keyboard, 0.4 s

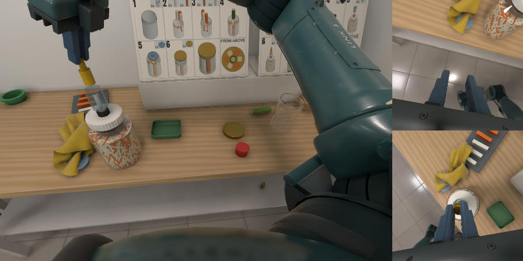R -237 142 358, -41 90 14, 35 2 94, 11. L -349 249 106, -6 90 43, 99 1 13, 28. Camera 474, 0 71 71, 100 0 0

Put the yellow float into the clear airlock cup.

R> a1 f2 s1 x11
